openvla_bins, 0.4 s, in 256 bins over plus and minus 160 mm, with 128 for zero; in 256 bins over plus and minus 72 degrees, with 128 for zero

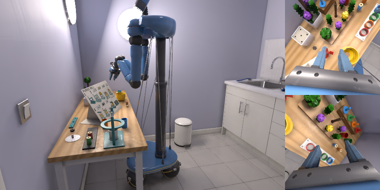R -337 -223 1937, -47 83 29, -82 -54 20, 70. L -314 -169 1736, -38 78 50, 80 1 60, 36. Base. Camera 526, -2 -97 -25

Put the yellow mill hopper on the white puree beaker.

128 128 128 128 128 128 190 147 193 170 136 153 123 98 128 128 128
